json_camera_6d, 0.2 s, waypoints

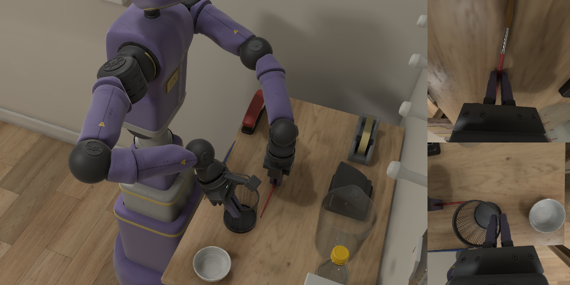R 51 153 1076, 45 73 51, -37 68 -63, 6. L 162 97 1236, 0 68 73, 92 29 -27, 8. Camera 984, 1 -68 -73
{"right": {"position": [0.051, 0.153, 1.076], "rotation": [0.809, -0.095, -0.580, -0.373, 0.680, -0.632], "gripper": 0.006}, "left": {"position": [0.162, 0.097, 1.236], "rotation": [0.393, -0.673, 0.626, 0.919, 0.291, -0.265], "gripper": 0.008}}

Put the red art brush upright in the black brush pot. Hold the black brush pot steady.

{"right": {"position": [0.051, 0.153, 1.076], "rotation": [0.810, -0.099, -0.578, -0.372, 0.676, -0.636], "gripper": 0.003}, "left": {"position": [0.162, 0.097, 1.236], "rotation": [0.394, -0.673, 0.626, 0.919, 0.291, -0.265], "gripper": 0.007}}
